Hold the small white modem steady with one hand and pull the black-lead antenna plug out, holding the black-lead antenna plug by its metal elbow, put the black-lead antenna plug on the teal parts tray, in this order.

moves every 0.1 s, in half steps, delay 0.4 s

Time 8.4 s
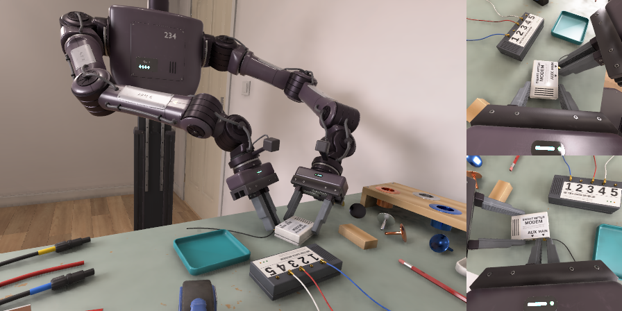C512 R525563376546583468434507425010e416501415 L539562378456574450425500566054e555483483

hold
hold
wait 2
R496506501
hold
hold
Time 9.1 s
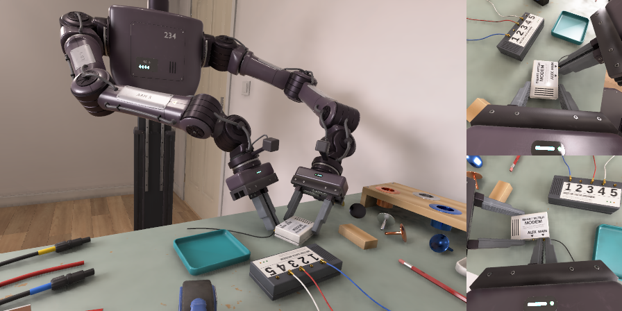C512 R525563375546582467434507425004e416501415 L539562378456574449425500566054e555483483

R496508501500500502507
hold
hold
hold
hold
R498502502502500500500
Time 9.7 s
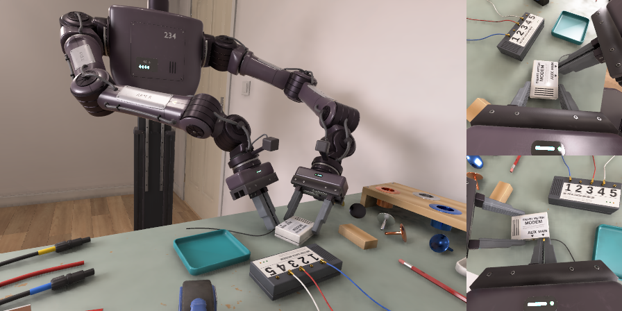C512 R525562375546582467434507425003e415501415 L539562378456574449425500566054e555483483

R498500502
hold
hold
R498502502
R498504502
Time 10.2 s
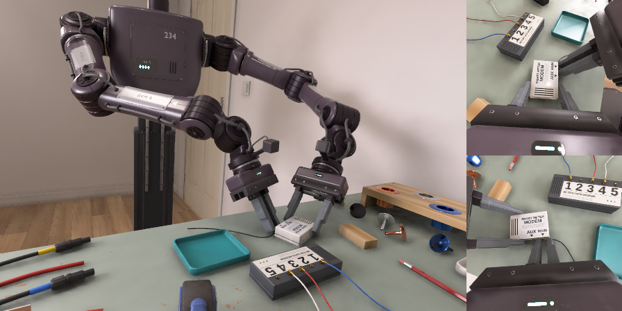C512 R525563375546583467434507425010e416501415 L539562378456574450425500566054e555483483

hold
hold
R498504504500500500490
hold
hold
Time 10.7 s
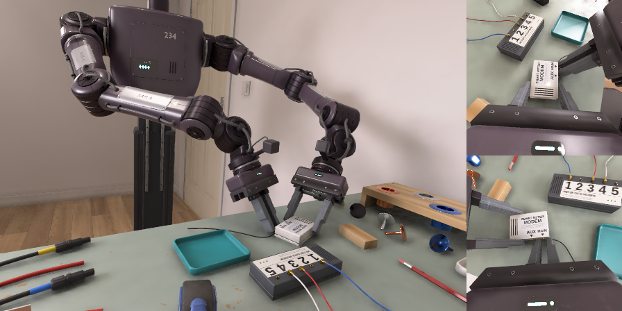C512 R525563375546583467434507425010e416501416 L539562378456574449425500566054e555483483

hold
hold
hold
hold
hold
R496500503
